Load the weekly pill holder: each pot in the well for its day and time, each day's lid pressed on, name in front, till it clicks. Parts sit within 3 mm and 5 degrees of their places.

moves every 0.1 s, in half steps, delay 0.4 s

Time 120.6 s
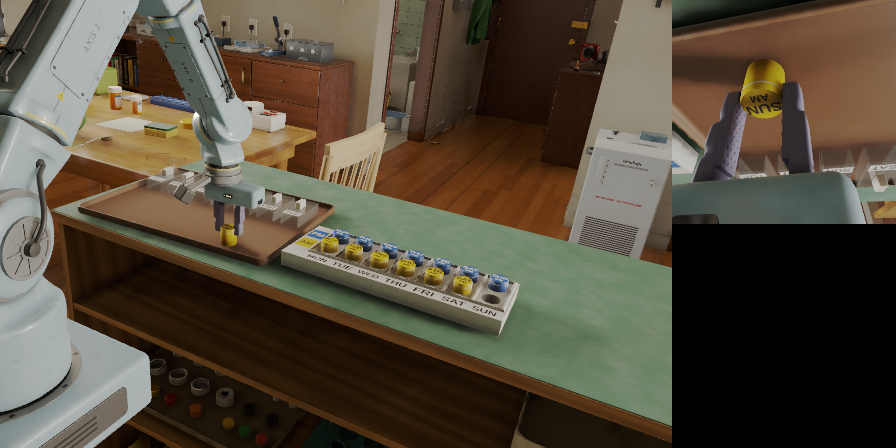C523 R454611486500600500407500536029e431494444

R535450485
R564446473500502500500e517476464
R586458465500504500500
R593474461
R602486459
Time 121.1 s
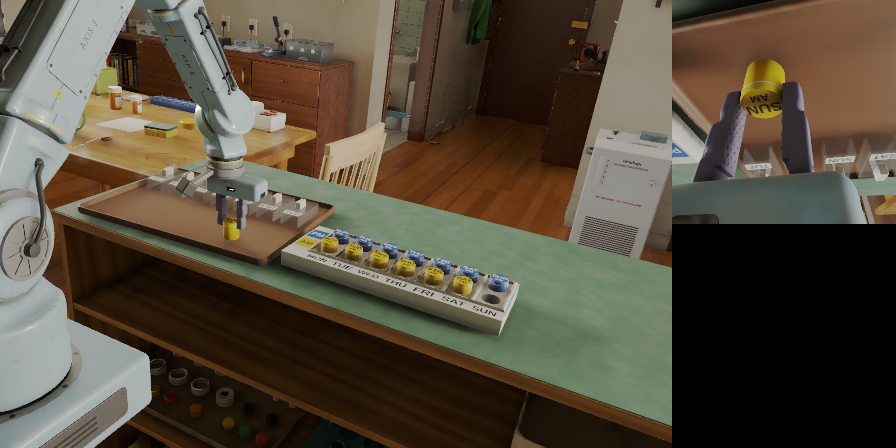C523 R456606485500600500407500537029e430492442

R602492459500502500500
R601498457499504498500
R601500457
R602500459500502500500
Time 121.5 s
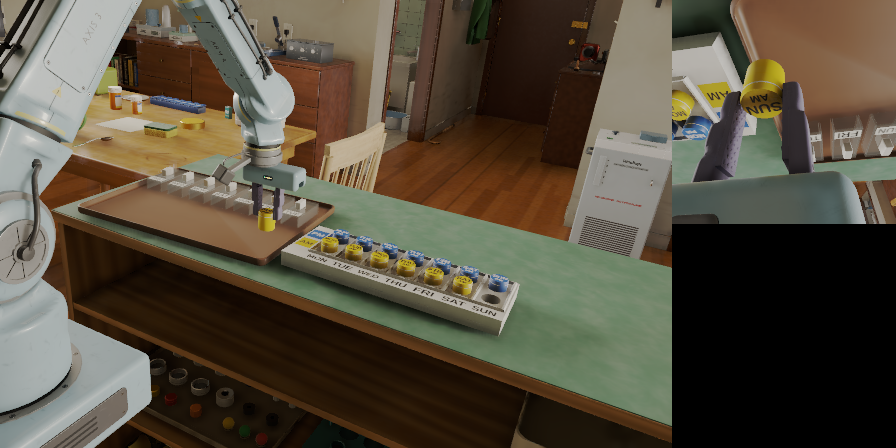C523 R475598478500600501408500538029e437489435

R602500459
R599500458500504500500
R599500458
R600500460
